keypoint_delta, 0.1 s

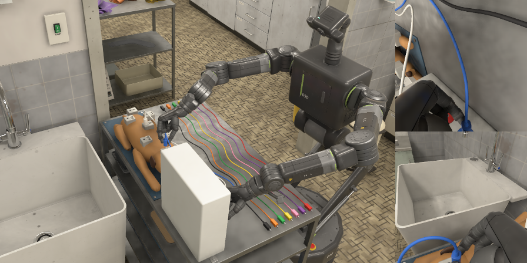R -82 983 1243, -8 84 -54, -99 1 17, 0, tips 15 37 124, 16 59 125, 7 45 63, -10 42 56, -22 41 51. L 122 1088 959, -59 50 -64, 47 -43 -77, 1, tips 15 -35 124, 16 -57 126, 7 -45 63, -10 -42 56, -22 -42 51. Base. Camera 1141, 2 60 80, 100 -4 0

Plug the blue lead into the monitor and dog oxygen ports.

R497502490506498497497499499t506530486i507469484m500500500r500500500l500501500 L495498496496503507500499500t505469486i507532483m500500500r500501501l500500500 B500500500
